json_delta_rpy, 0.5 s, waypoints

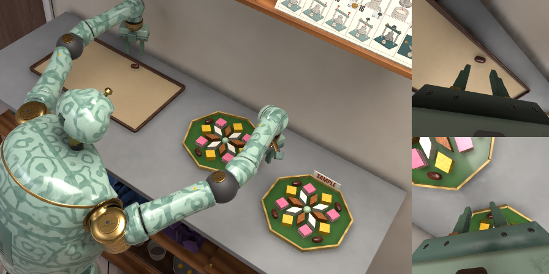R 710 -233 93, -1 0 -100, -99 13 1, 42. L 660 486 95, 0 1 -100, 73 -69 -1, 44. Base. Camera -153 -899 1377, 45 50 -74, 80 -60 8

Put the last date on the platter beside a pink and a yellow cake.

{"right": {"position": {"x": 0.2, "y": -0.2, "z": -0.2}, "rotation": {"roll": 0.0, "pitch": -0.1, "yaw": 0.0}}, "left": {"position": {"x": 0.1, "y": 2.3, "z": -71.5}, "rotation": {"roll": 0.0, "pitch": 0.4, "yaw": -1.0}}}
